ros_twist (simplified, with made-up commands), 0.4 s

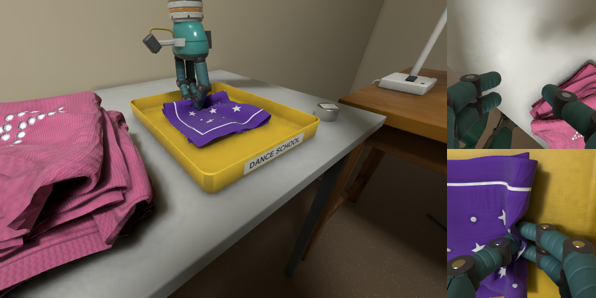R 527 -247 26, -5 0 -100, 100 1 -5, 0, tips 0 -8 146, 12 4 147, -12 4 147. L 386 233 207, 10 0 -100, 71 -70 7, 40, tips 0 29 146, 12 -28 147, -12 -28 147. Base. Head -37 34. Camera 172 -53 174, 66 -50 -57, -60 -80 0

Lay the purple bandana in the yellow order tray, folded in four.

right_twist: {linear: {x: -0.010, y: 0.000, z: 0.000}, angular: {x: 0.00, y: 0.00, z: 0.00}}
right_gripper: {position: 0.000}
right_thumb: {thumb_x: 0.000, thumb_y: 0.000, thumb_z: 0.000}
right_index: {index_x: 0.000, index_y: 0.000, index_z: 0.000}
right_middle: {middle_x: 0.000, middle_y: 0.000, middle_z: 0.000}
left_twist: {linear: {x: 0.000, y: 0.000, z: 0.000}, angular: {x: 0.00, y: 0.00, z: 0.00}}
left_gripper: {position: 0.040}
left_thumb: {thumb_x: 0.000, thumb_y: 0.000, thumb_z: 0.000}
left_index: {index_x: 0.000, index_y: 0.000, index_z: 0.000}
left_middle: {middle_x: 0.000, middle_y: 0.000, middle_z: 0.000}
cmd_vel: {linear: {x: 0.000, y: 0.000}, angular: {z: 0.000}}
head: {pan: 0.00, tilt: 0.00}
